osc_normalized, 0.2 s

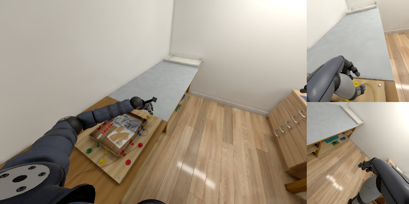R 460 -310 1279, 0 0 -100, 100 0 0, 96, tips 15 -12 123, 21 106 124, 4 106 125, -13 107 122, -28 104 102. L 633 220 897, 13 -34 -93, -95 -31 -2, 13, tips 15 -27 124, 15 -67 125, 6 -43 74, -10 -40 66, -22 -40 59. Base. Head 20 40. Camera 130 29 1443, 72 26 -64, 34 -94 0

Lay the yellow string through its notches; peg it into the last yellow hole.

[0.000, 0.000, 0.000, 0.000, 0.000, 0.000, -1.00, 0.000, 0.000, 0.000, 0.000, 0.000, 0.000, 0.000, 0.000, 0.000, 0.000, 0.000, 0.000, 0.000, 0.000, 0.000, 0.005, -0.014, 0.011, 0.189, 0.044, -0.074, 0.79, -0.005, 0.004, 0.002, -0.006, -0.005, 0.005, 0.000, 0.000, 0.000, 0.003, 0.000, 0.005, 0.000, 0.000, 0.000, 0.000, 0.000, 0.000, 0.000, 0.000]
